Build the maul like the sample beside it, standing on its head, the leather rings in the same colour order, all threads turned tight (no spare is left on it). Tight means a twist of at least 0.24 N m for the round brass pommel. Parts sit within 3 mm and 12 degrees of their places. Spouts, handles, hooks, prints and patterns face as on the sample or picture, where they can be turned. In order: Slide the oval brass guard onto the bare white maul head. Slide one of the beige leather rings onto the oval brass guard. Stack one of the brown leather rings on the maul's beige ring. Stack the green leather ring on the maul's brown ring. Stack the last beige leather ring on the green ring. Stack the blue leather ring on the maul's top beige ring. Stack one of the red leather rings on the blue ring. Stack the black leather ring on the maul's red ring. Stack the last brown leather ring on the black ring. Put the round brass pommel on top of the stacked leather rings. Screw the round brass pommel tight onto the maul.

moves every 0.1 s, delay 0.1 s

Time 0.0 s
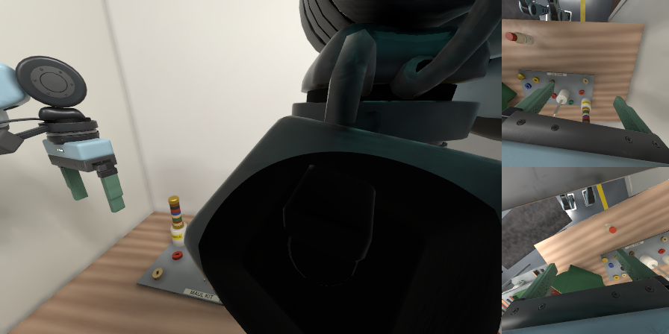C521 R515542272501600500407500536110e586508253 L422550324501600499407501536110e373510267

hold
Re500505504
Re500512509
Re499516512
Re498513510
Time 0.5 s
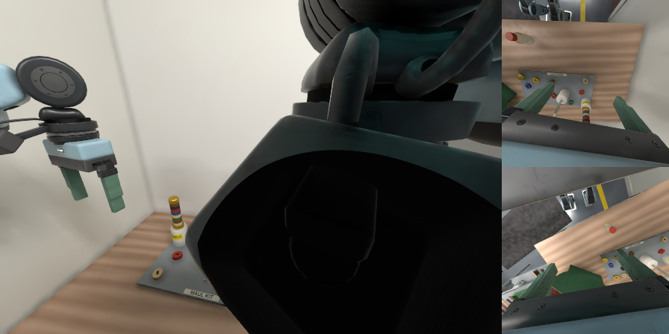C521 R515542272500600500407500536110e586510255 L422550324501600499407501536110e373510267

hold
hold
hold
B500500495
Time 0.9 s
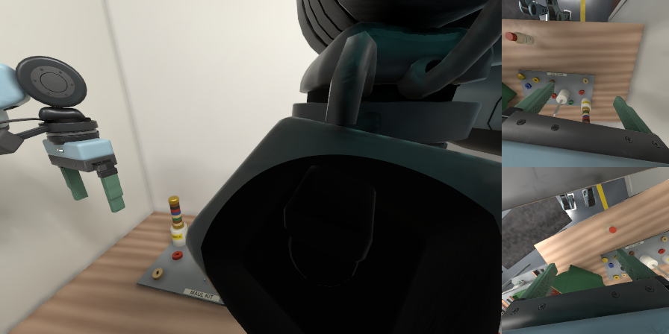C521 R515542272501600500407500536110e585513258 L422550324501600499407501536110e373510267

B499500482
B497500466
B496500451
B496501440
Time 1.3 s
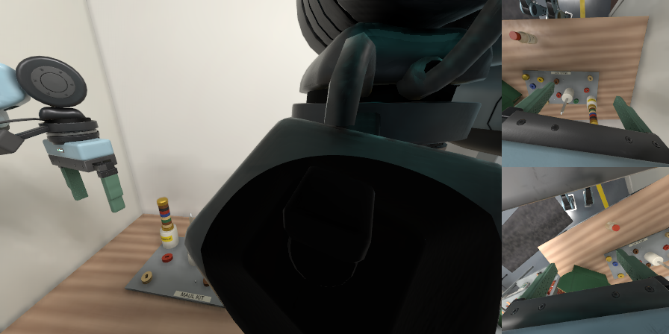C521 R515542272501600500407501536110e585513257 L422550324501600499407501536110e373510266

B496501432
B495501429
B495501430
B495500435
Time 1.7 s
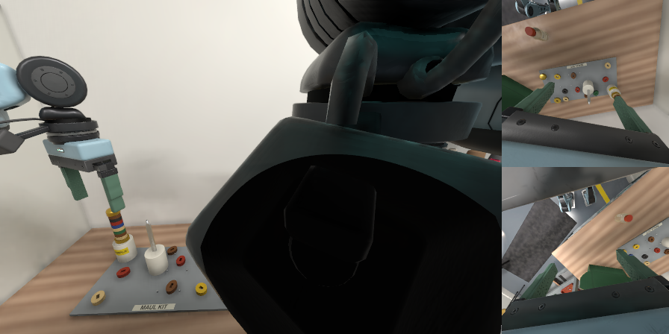C521 R515542272501600500407500536110e584513260 L422550324500600499407501536110e371510264

B496500444
B497500457
B498501471
B499500487
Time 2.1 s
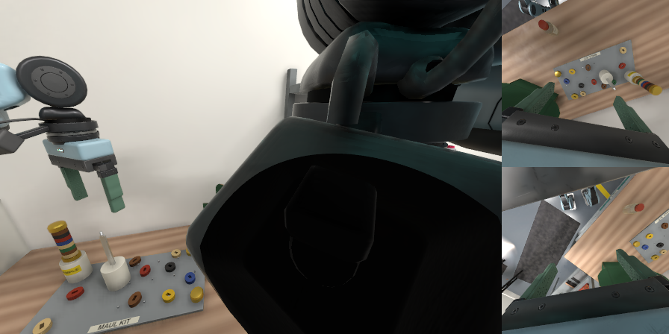C521 R515542272500600501407500536110e584513259 L422550324500600499407501536110e372510265

hold
hold
hold
hold
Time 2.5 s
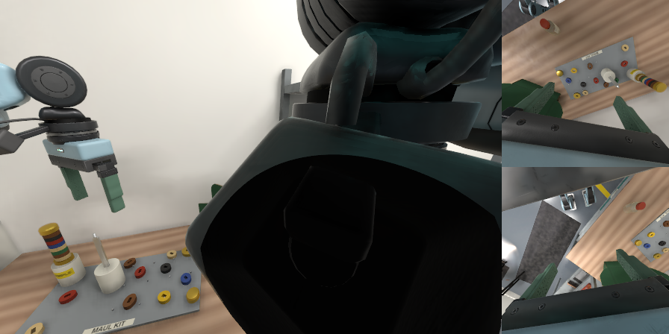C521 R515542272501600500407500536110e585513258 L422550324500600499407501536110e373510267

L499511504497502502460
L498523508493503504460
L498536512488505505460
L498544515485507506463
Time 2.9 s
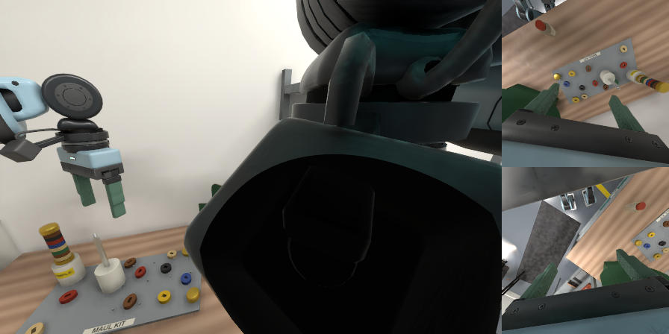C521 R515542272501600501407500536110e585513258 L422555326498600495408500538093e374510270

L497549517484507507500
L497549517485507508500
L497548517485507508500
L497546516486507508500
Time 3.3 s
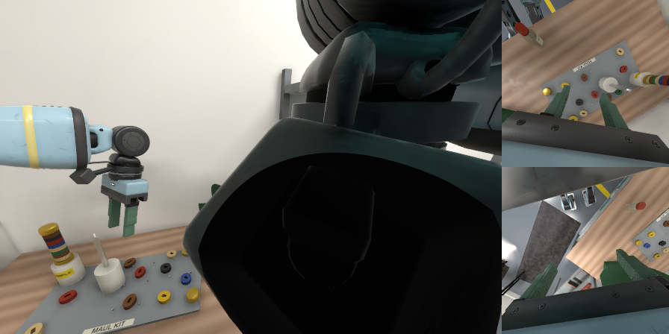C521 R515542272501600500407501536110e585513258 L420577333484594471413500548056e384510284

L498539513489506507500
L498528509492504505500
L499514504496502503500
hold
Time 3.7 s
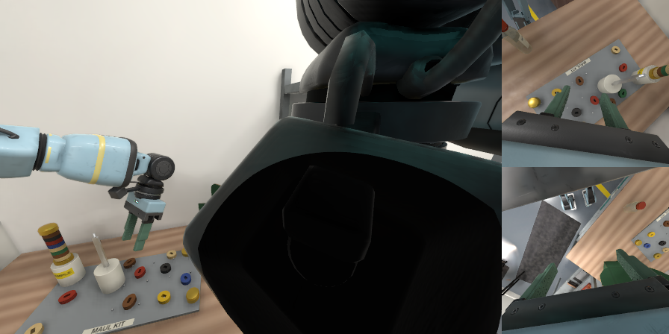C521 R515542272501600500407500536110e585513257 L419592338473586458416501555056e396515299

L500500500
hold
hold
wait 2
L501501502500496500500
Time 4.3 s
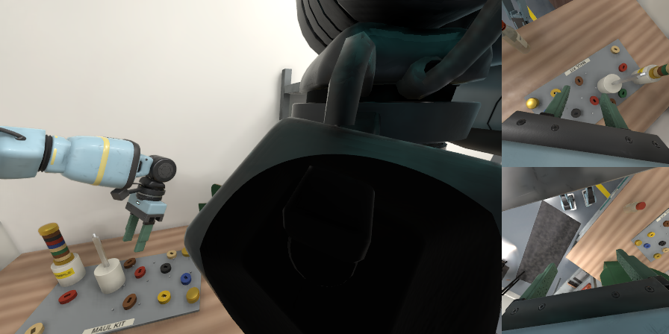C521 R515542272501600500407500536110e585513258 L419592338472586458417500555056e397516300

L503504504500491500500
L505506506500486500500
L506508508500483500500
L506508509500481500500
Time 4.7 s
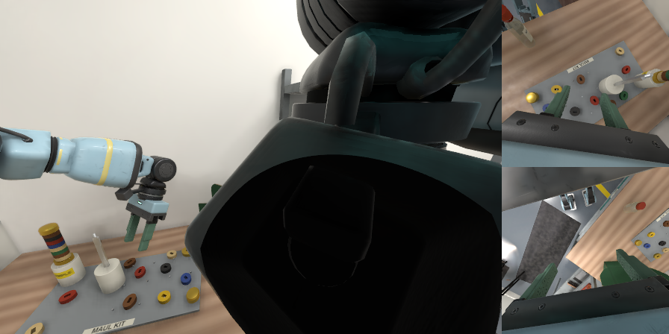C521 R515542272501600500407500536110e585513258 L420594340477586455411500545056e398517301

L506509508500480500493
L507508508500481500500
L507508508500481500500e498512505
L506508508500481500500e494515504
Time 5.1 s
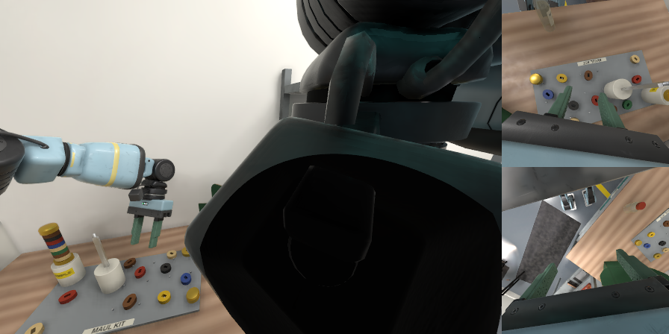C521 R515542272501600500407500536110e585513258 L423597344491586451402500518049e400521304

L505509508500481499500
L506509509500481499500
L507508509500481500500e496511502
L507508509500480500500e493513501
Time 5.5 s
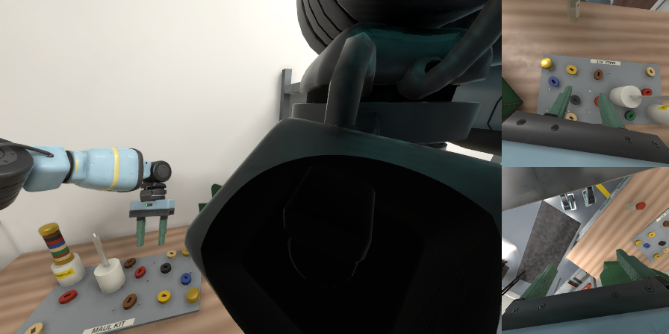C521 R515542272501600500407500536110e585513258 L425601347506586450401500489049e399526306

L506508508500480500500e493510500
L506508508500481500500
L506508509500481500500
L506509508500481500500e492510499
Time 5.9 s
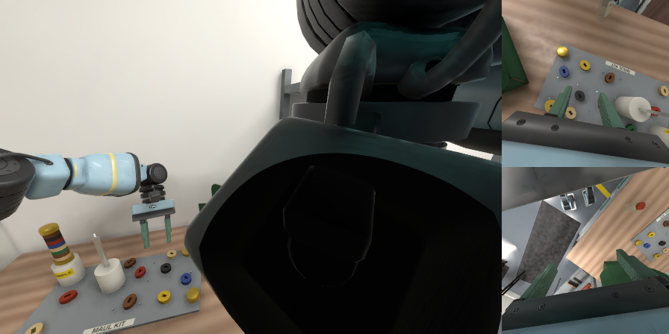C521 R515542272501600501407500536110e585513258 L428604351519587454408500461049e396530307

L506508509500481500500e490511497
L506508509500481500500
L507509508500481500500e491508496
L507508508501481500500e488509495
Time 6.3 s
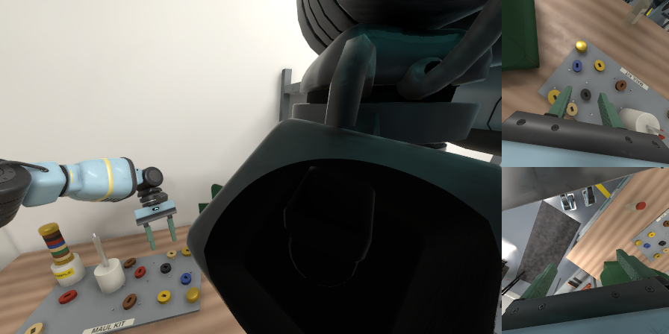C521 R515542272501600500407500536110e585513258 L430608354530586460421499439049e393534306

L506508508501481500500
L506508509500481499500
L507509509500480500500
L507509508500480500500
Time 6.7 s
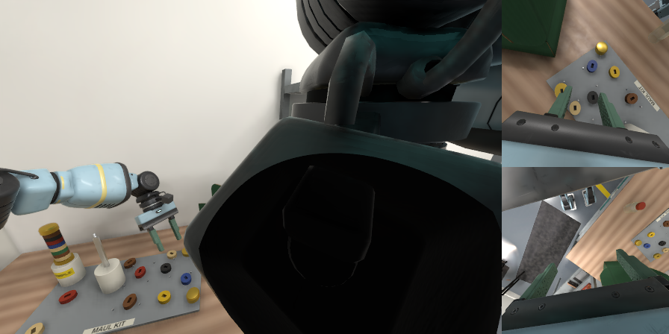C521 R515542272501600500407500536110e585513258 L433612358541587472444500417049e390537304

L506507508500481500500e490506494
L506508508500481500500e491508496
L506509509500481500500e492506495
L507508509500481500500e495501496
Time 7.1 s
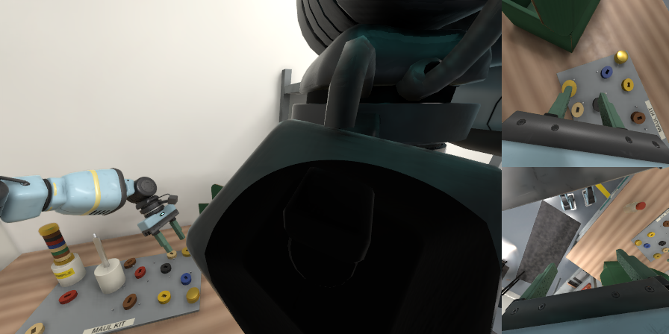C521 R515542272501600500407500536110e585513258 L436615361547587483467500406049e386539302

L507507509500481500500
L507508508500481500500
L506509508500481500500
L506508509500481500500
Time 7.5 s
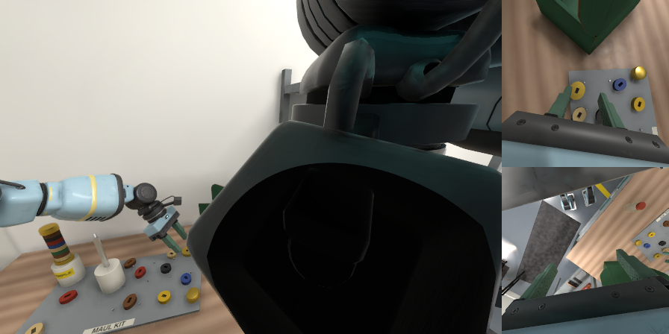C521 R515542272501600500407500536110e585513258 L439619365550587499498499400049e385539301

L506508509500481500500
L506507507501485500500
L504505504501489500500
L501502502500494500500
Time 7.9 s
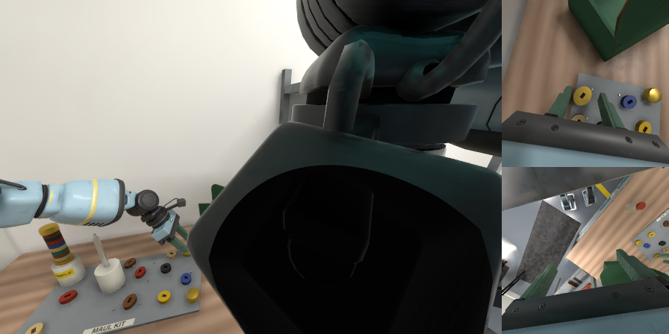C521 R515542272501600500407500536110e585513258 L441622369548587512524500403049e385538301

hold
hold
hold
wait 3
L501501500e503498502
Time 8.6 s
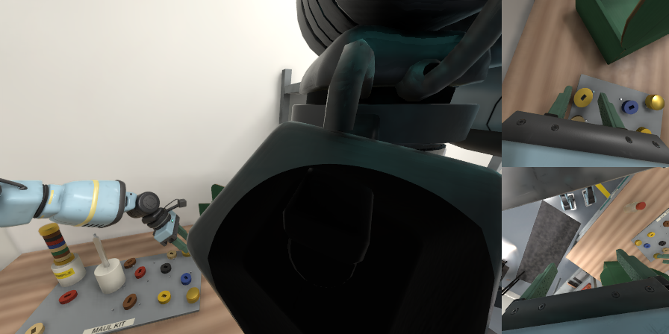C521 R515542272501600500407500536110e585513258 L442623369548587515529500404049e385537301

Le507492503
Le510488504
Le511487504
Le512485503
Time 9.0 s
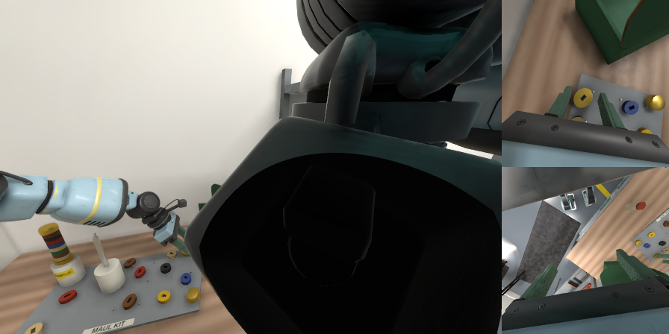C521 R515542272501600500407500536110e585513258 L442623370548587515529500404049e388534302

L500500499e510489503
Le506494502
hold
hold
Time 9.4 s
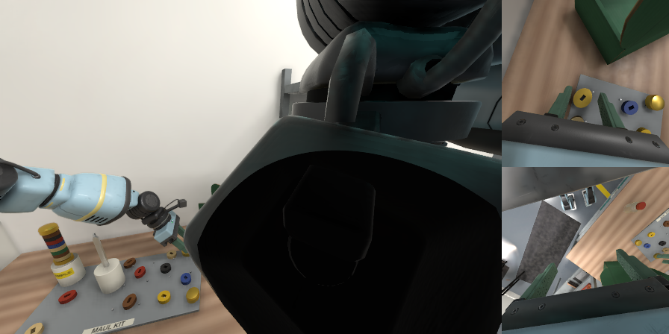C521 R515542272501600500407500536110e585513258 L442623369547587515529500404049e391529303

hold
L500503500500497500500
L499507500500494500500
L499510501500492500500e497505500
L499513501500492500500e496509501
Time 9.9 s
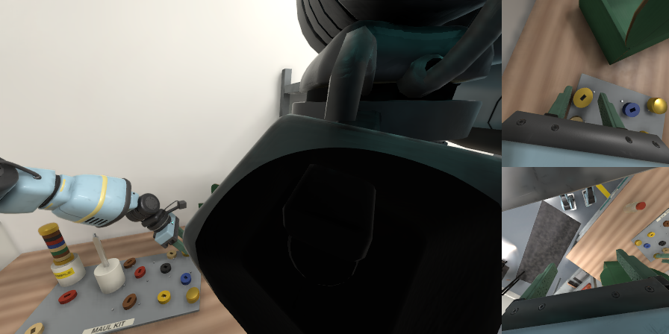C521 R515542272501600500407500536110e585513258 L441625369546587518535500406049e392529303

L499515500500495499500e495512501
L499514500e496513502
L500508501500499500500e497509501
Le501501501
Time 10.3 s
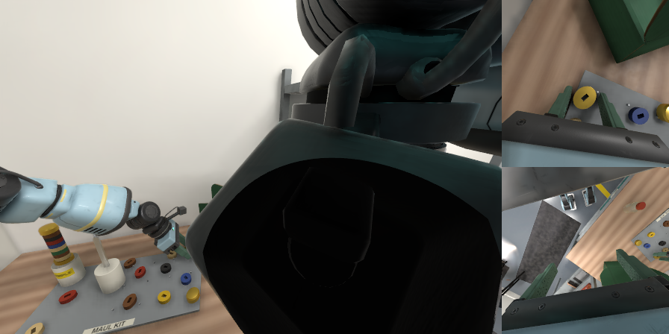C521 R515542272501600500407500536110e585513258 L441630369546586520540500408049e390534304

hold
L500500499500500500477
hold
hold
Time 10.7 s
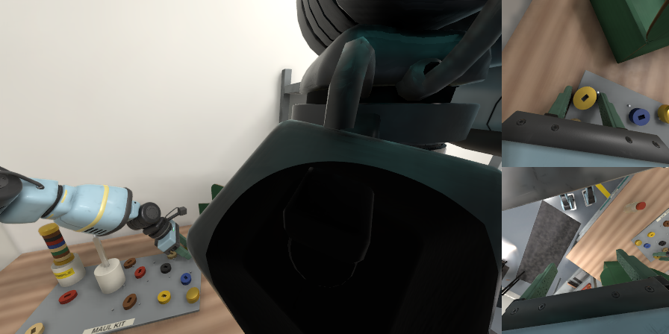C521 R515542272501600500407500536110e585513258 L441631369546587520541500409042e390534304

hold
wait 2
L499489499e495496495
L496477498500499500500e489492489
L486466494500495500500e479487478
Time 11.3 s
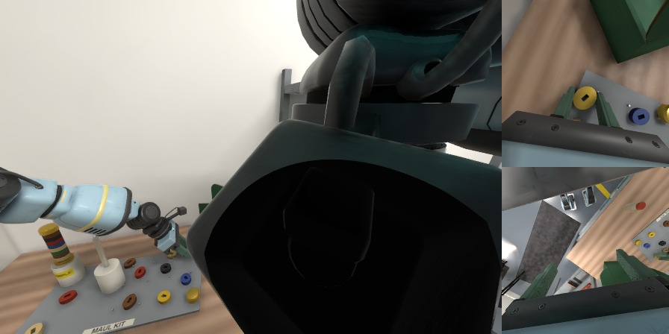C521 R515542272501600500407500536110e585513257 L441629369546587520541500409038e389534303

L476462488500491501500e474482470
L473460485500490501500e472483465
L474462483500490500500
L475464482500490500500
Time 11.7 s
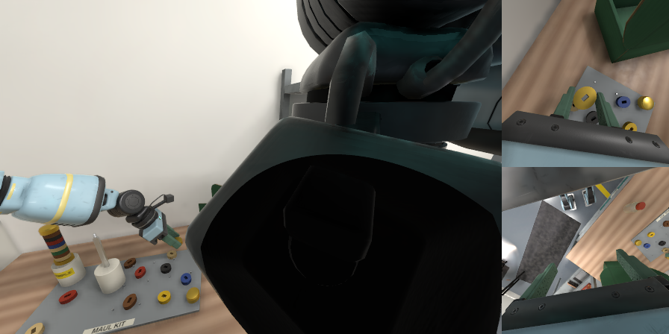C521 R515542272501600500407500536110e585513258 L434616366543587525549500413038e379527291

L476461482500490500500
L475460480499489501500e493470463
L474460480499489501500e497469462
L473459480500489500500e499471460
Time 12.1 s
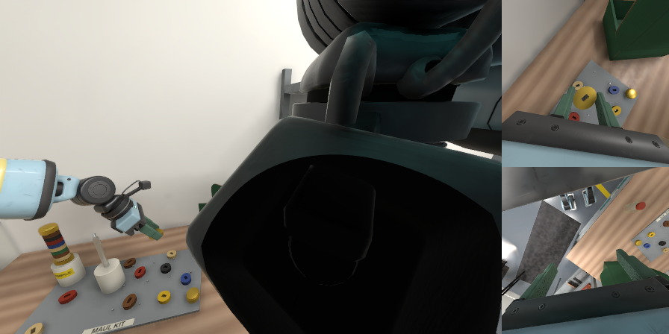C521 R515542272501600500407500536110e585513258 L423597357539586532563500423038e373518275

L471460479500489500500e500474458
L468466476499488500500
L464475473499487501500
L461488471500487501500
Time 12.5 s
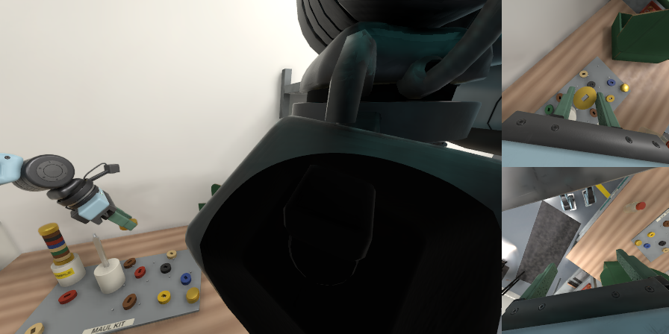C521 R515542272501600500407500536110e585513258 L410581348533586538575500434038e372507258

L460499471500488500500
L465505474500490500500
L474506481499493500500
L485504489499496500500
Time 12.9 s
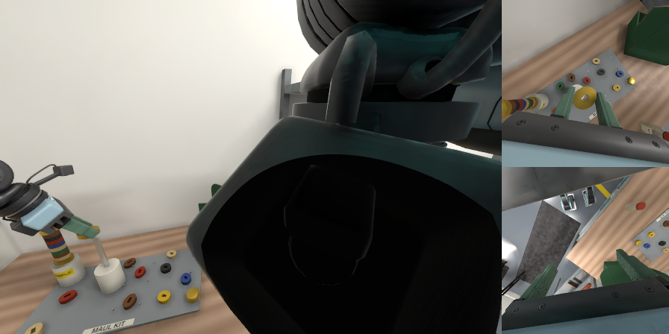C521 R515542272501600500407500536110e585513258 L395579336526586543586500448038e372503241

hold
hold
hold
hold
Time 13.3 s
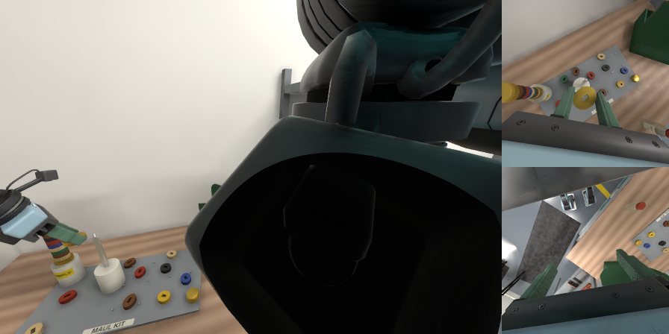C521 R515542272501600500407500536110e585513258 L391580333525587543587499451038e372503238

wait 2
L504499509500501500500
L509499517500503500500
L509500518500503500500
L506500513501502500500
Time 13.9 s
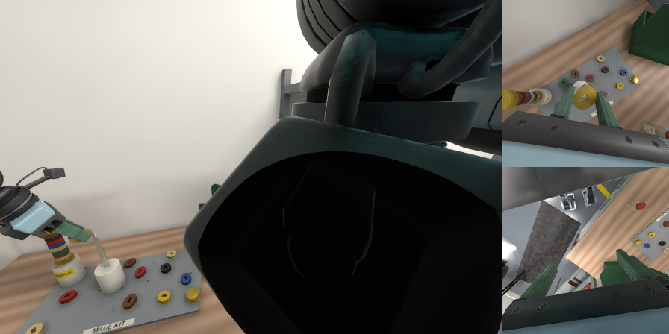C521 R515542272501600501407500536110e585513258 L392580336525587543587500450038e371504242

L504501507
L502503504
L501506502
L500510501
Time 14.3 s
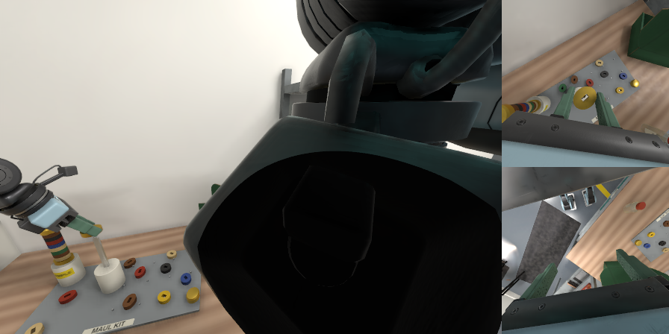C521 R515542272501600501407500536110e585513258 L394581341526586543585500448038e371505246

L500514500
L500514499
L500509499
hold
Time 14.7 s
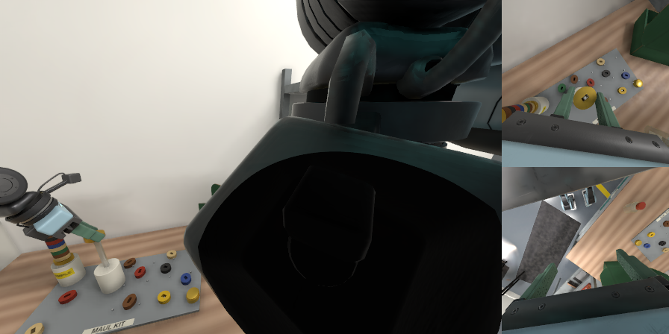C521 R515542272501600500407500536110e585513258 L394586341526586543585500448038e370506248

hold
hold
L500510500
L500523500
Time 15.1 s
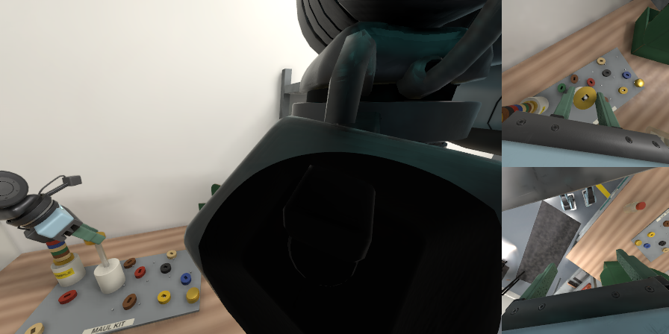C521 R515542272501600500407500536110e585513258 L394587341526586543585500448038e370506248

L500535500
L500539500
L501539500
L500534500
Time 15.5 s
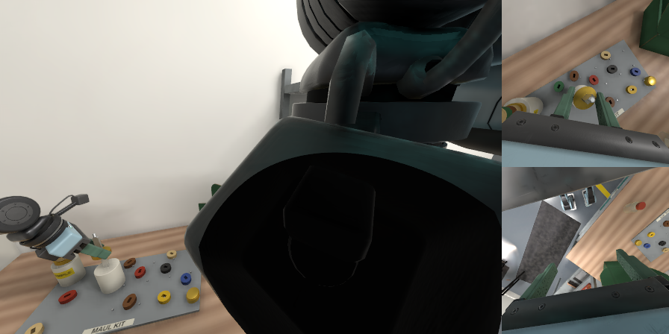C521 R515542272501600500407500536110e585513258 L394602341526587543585500448038e368510253

L500524500
L500514500500500500512
L500506499
hold
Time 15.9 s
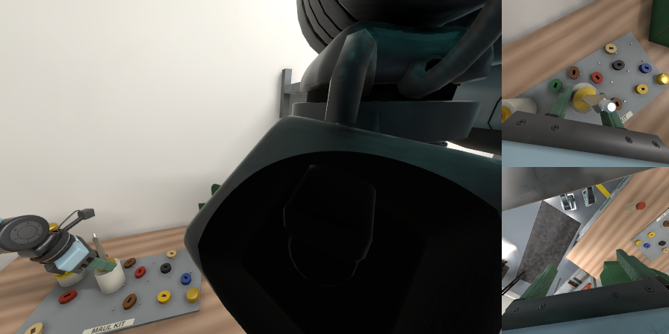C521 R515542272501600500407500536110e585513258 L394611341526586543585500448050e367514259

hold
hold
hold
L494496490499503500500
L486492480499508500500
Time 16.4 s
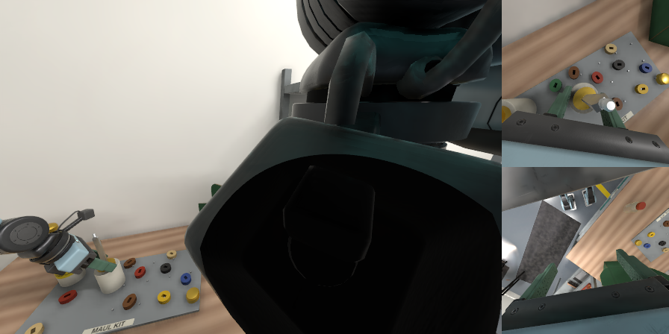C521 R515542272501600500407500536110e585513258 L394611341526586543585501448050e367514259

L478489469500513500500e487508459
L472492461500516500500
L468500459500517500500
L467512461500517500495
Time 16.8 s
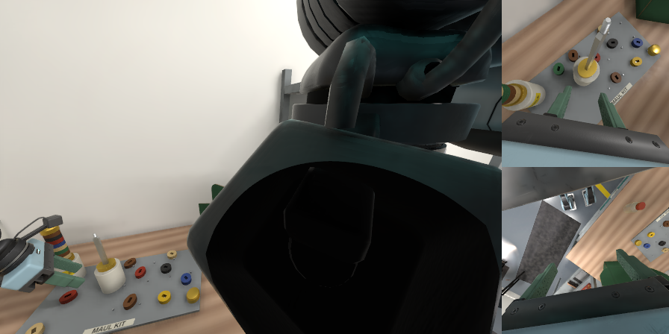C521 R515542272501600500407500536110e585513258 L384608326534587537573501432050e362518243

L467522464500517500500
L470528470500517500500
L480528480500515500500
L490525490500511500500
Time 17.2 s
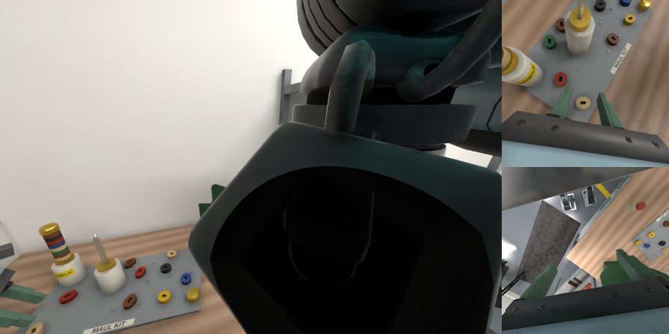C521 R515543272501600500407500536110e585513258 L372616313541586529557500418045e358528232

L497514497
L499505499
hold
hold
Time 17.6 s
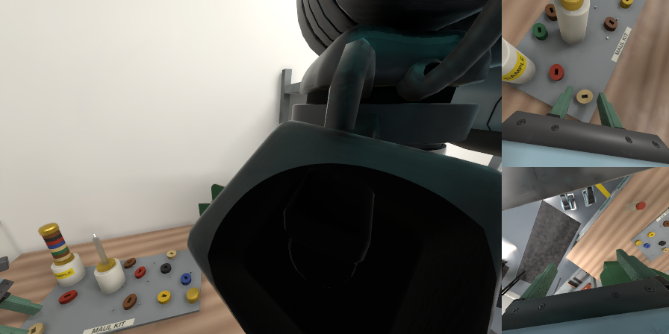C521 R515542272501600500407500536110e585513258 L370623310544586525549500413045e357532233

hold
hold
L500500500500501500500
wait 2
L502508500
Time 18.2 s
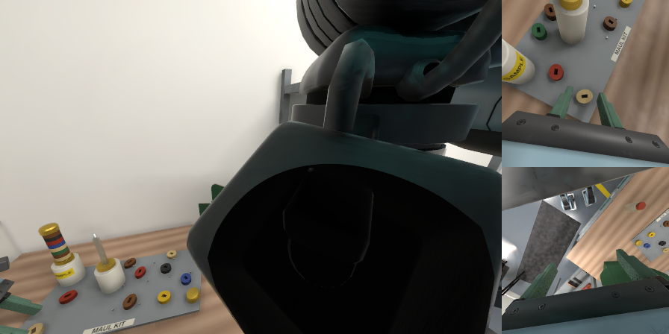C521 R515542272501600500407500536110e585513258 L370623310544586524548500412045e357532234

L503516500
L502518500
L500516500
L500510500
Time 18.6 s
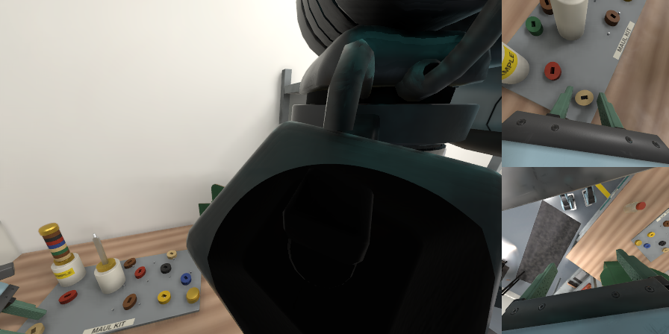C521 R515542272501600500407500536110e585513258 L371628310544586524548500412045e356534236

hold
hold
L500500500500500500476
hold
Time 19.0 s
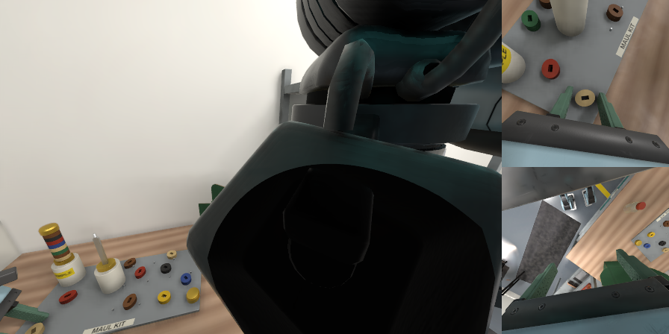C521 R515542272501600500407500536110e585513258 L370630310544586524548500412045e356535237

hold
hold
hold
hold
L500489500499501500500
